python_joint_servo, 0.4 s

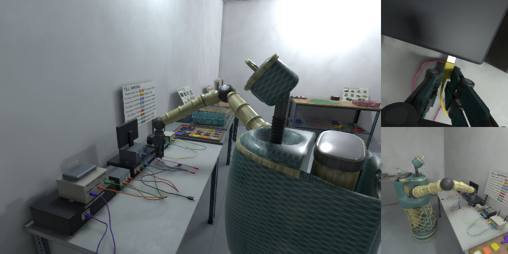R joints 121 29 43 91 -61 -62 23, 824 -173 850, 1 0 -100, 35 -94 0, 14. Torso joints 520. Base. Camera -106 699 1474, 58 -76 -31, -79 -61 2
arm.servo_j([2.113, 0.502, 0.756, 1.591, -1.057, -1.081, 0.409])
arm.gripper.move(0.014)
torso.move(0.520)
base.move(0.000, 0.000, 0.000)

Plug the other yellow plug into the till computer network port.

arm.servo_j([2.098, 0.482, 0.760, 1.552, -1.045, -1.086, 0.396])
arm.gripper.move(0.000)
